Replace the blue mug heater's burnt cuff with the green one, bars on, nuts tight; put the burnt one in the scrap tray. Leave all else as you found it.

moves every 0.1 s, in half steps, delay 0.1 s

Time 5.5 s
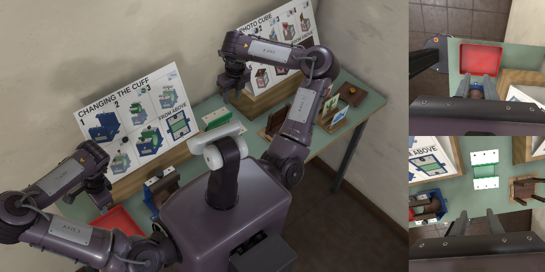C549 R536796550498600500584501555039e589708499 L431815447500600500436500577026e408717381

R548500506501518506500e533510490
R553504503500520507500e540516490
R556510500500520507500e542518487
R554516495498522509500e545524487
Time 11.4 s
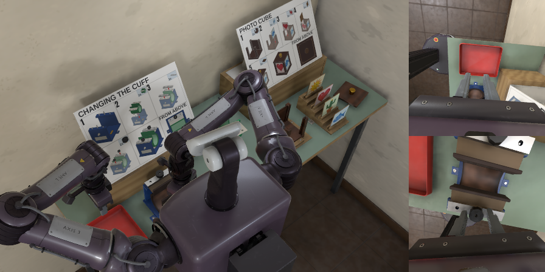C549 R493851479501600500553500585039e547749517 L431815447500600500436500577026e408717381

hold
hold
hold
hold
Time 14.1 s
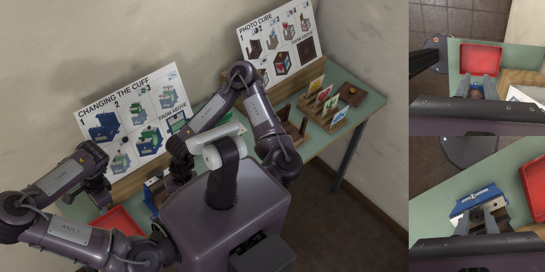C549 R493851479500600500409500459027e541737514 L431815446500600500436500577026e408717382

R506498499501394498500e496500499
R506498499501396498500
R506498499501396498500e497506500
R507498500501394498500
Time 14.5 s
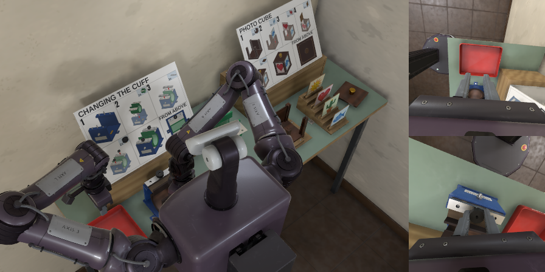C549 R493851479500600500457500410027e540736513 L431815446500600500436500577026e408717381

R507498500501394498500e498500499
R506498502501396498500e500502500
R506498502501396498500
R506498502501394498500e496502499
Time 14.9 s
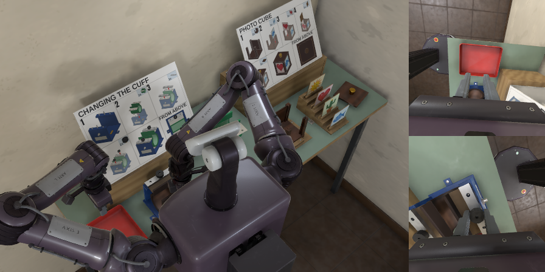C549 R493851479500600500545500411027e541736513 L431815446500600500436500577026e408717381

R506498502501394498500
R506498502501396498500e499504502
R506498502501396498500
R506498502501396498500
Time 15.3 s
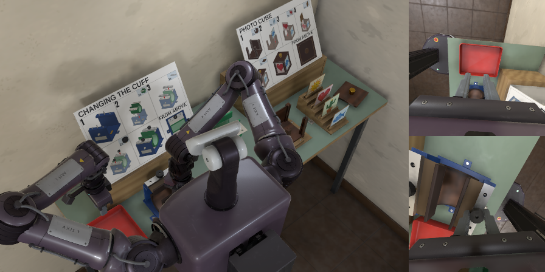C549 R493851479500600500596500471027e541736513 L431815446500600500436500577026e408717381

R506498502500402500510
R504498501500440500508
R504498501503480500500
hold
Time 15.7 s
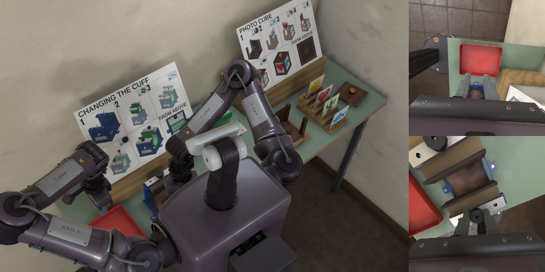C549 R493851479500600500593500536027e539733512 L431815446500600500436500577026e408717382

hold
hold
hold
hold
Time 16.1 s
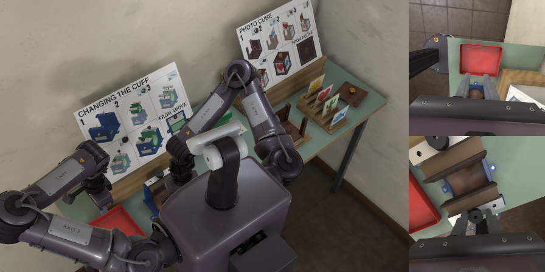C549 R493851479501600501593499537035e538732512 L431815447500600500436500577026e408717382

hold
hold
R503500500500546500500
R503500500499592502500
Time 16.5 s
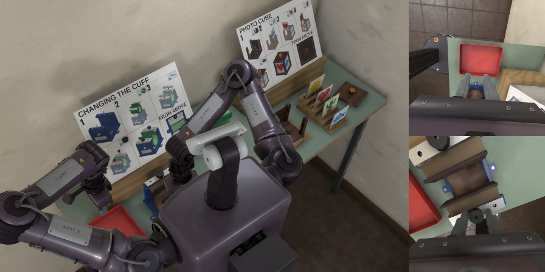C549 R493851479501600501595499532035e538732512 L431815446500600500436500577026e408717382

R503500500500608500500
R503498500500610500500
R501498498502608501500
R501498498502608501500
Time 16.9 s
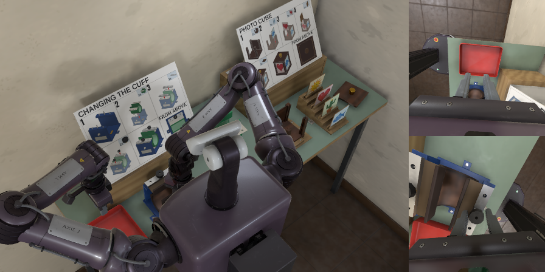C549 R493851479501600500588499452035e542739514 L431815447500600500436500577026e408717381

R501500498502610501500e508522506
R503500500500610500500
R503498500500608500500
R501500498502608501500
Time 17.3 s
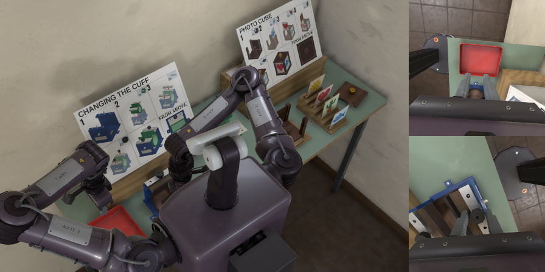C549 R493851479501600500523500403035e544744516 L431815446500600500436500577026e408717382

R501500498502608501500e509520504
R503500500502608501500
R501498498502608501500
R503498500500610500500
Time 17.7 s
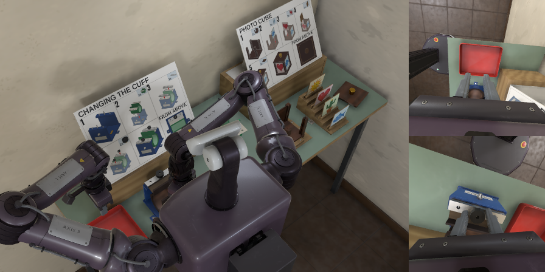C549 R493851479500600501453501412035e547749517 L431815447500600500436500577026e408717381

R503500500500610500500e506520502
R501500498502608501500
R501498498502608501500e499502502
R502498497500608500500e497494500
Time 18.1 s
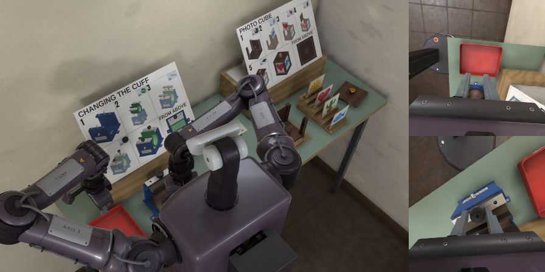C549 R493851479500600501401500487035e548754517 L431815447500600500436500577026e408717381

R502498497500608500500
R501500498500608500500e499500502
R503502500500608500500e497494500
R501498498502608501500
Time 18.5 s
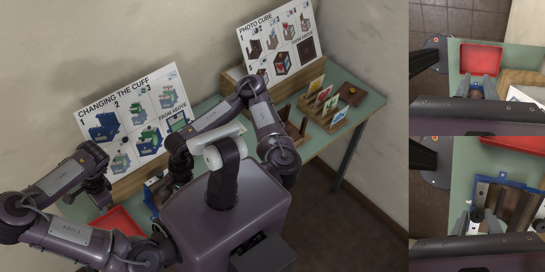C549 R493851479501600500418500557035e548754517 L431815446500600500436500577026e408717381

R501498498502610501500e499500502
R503500500500602500486e494488501
R501498498500562500500
R501498498500522500500
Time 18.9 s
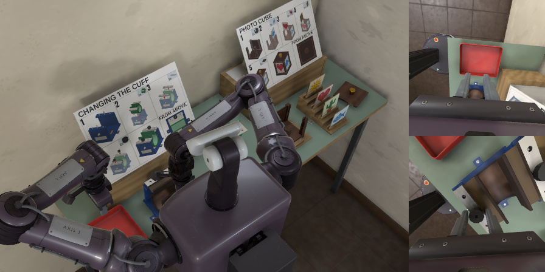C549 R493851479501600500490500600035e548753517 L431815447500600500436500577026e408717381

hold
R503500500500492500500
R503500500500456500500
R503500500500418500492
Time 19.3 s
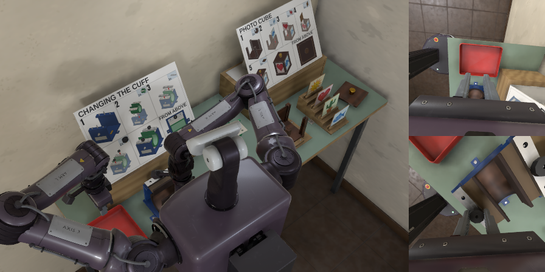C549 R493851479501600500492500600028e548753517 L431815446500600500436500577026e408717381

R503500500500402500500e490476497
R503500500500400500500
R503500500500400500500
R503500500498398499500
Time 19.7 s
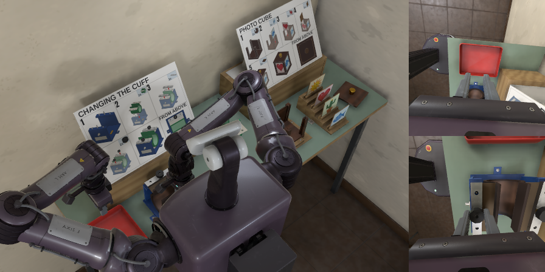C549 R493851479500600501424500565028e546749517 L431815446500600500436500577026e408717382

R503500500498398499500e491478496
R503500500498400499500
R503500500500400497500
R503498500501400498500e485476494
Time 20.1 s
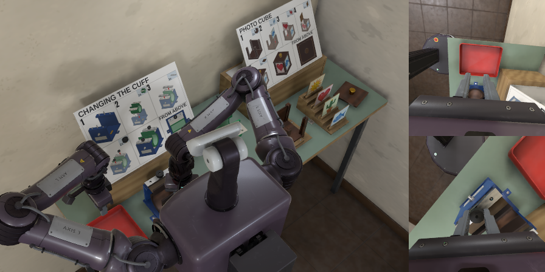C549 R493851479500600500400500493028e545744516 L431815446500600500436500577026e408717381

R504498498501400498500
R504498498501400498500
R506498499501400498500e483476490
R506498499501400498500
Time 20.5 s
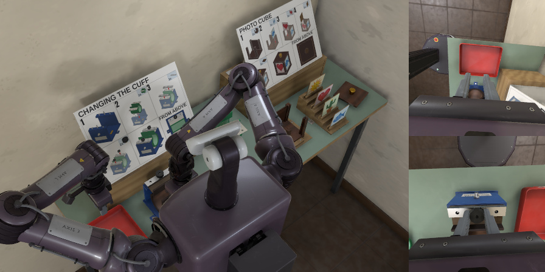C549 R493851479500600500434500425028e543740515 L431815447500600500436500577026e408717382

R506498499501400498500
R504498501501400498500e494494495
R504498501501398498500
R504498501501400498500e497506500
